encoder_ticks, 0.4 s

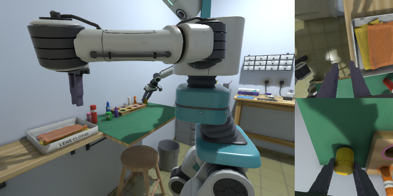R joints 98 86 -123 98 54 -42 59, 492 -578 46, 51 -26 -82, 45 89 0, 42. L joints 86 38 -72 91 85 -102 -57, 514 193 202, 7 -2 -100, 94 -32 7, 25. Torso joints 326. Base. Camera 71 628 336, 31 -93 -21, -95 -31 -1
3162,3025,652,3159,2666,1572,2724,42,3027,2480,1232,3089,3015,882,1402,25,326,0,0,2048

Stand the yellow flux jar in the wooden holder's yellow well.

3196,3076,699,3236,2683,1490,2680,38,3027,2480,1232,3089,3015,882,1403,25,326,0,0,2048
